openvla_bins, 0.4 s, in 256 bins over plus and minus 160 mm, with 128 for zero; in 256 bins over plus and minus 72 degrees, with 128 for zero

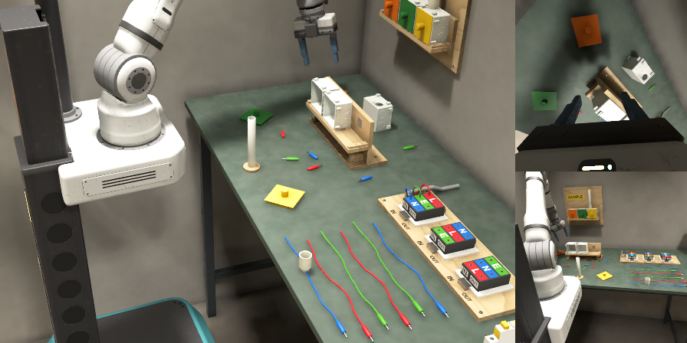R 176 -312 2043, 20 88 42, 92 -3 -38, 74. Base. Camera 1015, 0 -84 -54

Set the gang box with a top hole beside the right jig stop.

196 143 169 87 84 110 171 128 128 128
